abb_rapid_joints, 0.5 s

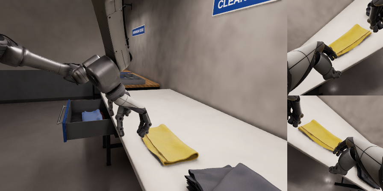R joints 116 42 -126 109 -116 42 -75, 587 -109 952, -6 0 -100, 100 0 -6, 48, tips 13 18 134, 24 83 135, 6 83 135, -12 84 132. L joints 56 42 -63 125 36 -96 84, 588 85 954, -5 0 -100, -100 0 5, 49, tips 13 -18 134, 25 -83 135, 7 -84 135, -12 -84 132. Torso joints 732. Base. Camera 432 -650 1227, 33 91 -24, 94 -34 3
T_ROB_R: MoveAbsJ [116.1,42.0,-126.1,108.9,-116.0,42.1,-74.8], vmax, fine, tool0;
T_ROB_R: g_MoveTo 48.3;
T_ROB_R: Set_thumb [13.3,18.5,134.2];
T_ROB_R: Set_index [24.5,82.9,135.1];
T_ROB_R: Set_middle [6.3,83.2,135.0];
T_ROB_R: Set_ring [-11.5,83.8,131.6];
T_ROB_L: MoveAbsJ [56.5,42.3,-63.1,125.4,35.8,-96.0,84.3], vmax, fine, tool0;
T_ROB_L: g_MoveTo 48.8;
T_ROB_L: Set_thumb [13.3,-18.4,134.2];
T_ROB_L: Set_index [24.7,-83.1,135.3];
T_ROB_L: Set_middle [6.8,-83.6,135.0];
T_ROB_L: Set_ring [-11.7,-84.1,131.7];
Set_torso [732.3];
Set_base [0.0,0.0,0.0];

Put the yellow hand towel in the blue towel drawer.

T_ROB_R: MoveAbsJ [109.6,39.6,-123.9,87.7,-102.7,37.2,-97.2], vmax, fine, tool0;
T_ROB_R: g_MoveTo 49.1;
T_ROB_R: Set_thumb [13.3,17.7,134.2];
T_ROB_R: Set_index [24.4,83.3,135.0];
T_ROB_R: Set_middle [6.3,83.7,134.9];
T_ROB_R: Set_ring [-11.5,84.3,131.5];
T_ROB_L: MoveAbsJ [60.6,39.5,-62.2,106.3,38.2,-84.7,74.3], vmax, fine, tool0;
T_ROB_L: g_MoveTo 49.5;
T_ROB_L: Set_thumb [13.3,-17.6,134.2];
T_ROB_L: Set_index [24.7,-83.6,135.2];
T_ROB_L: Set_middle [6.7,-84.1,134.9];
T_ROB_L: Set_ring [-11.7,-84.7,131.7];
